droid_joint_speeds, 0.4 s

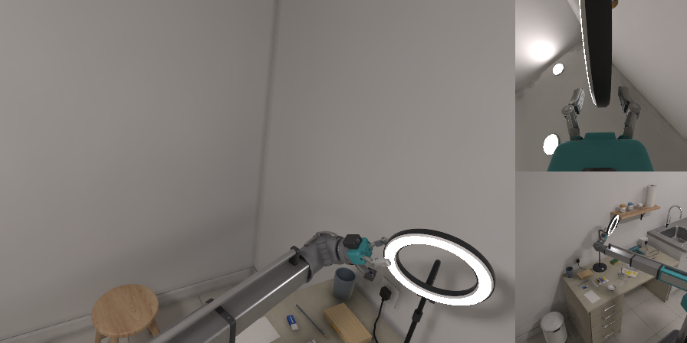R joints 71 201 227 -121 -89 -70, 181 -919 1313, -81 -30 51, 48 -83 29, 49. Torso joints 714. Camera -257 -320 1860, 77 -42 -48, -44 -89 7

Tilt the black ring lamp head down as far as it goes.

[0.03, 0.005, 0.004, 0.00, 0.02, 0.02, 0.86, 0.000]
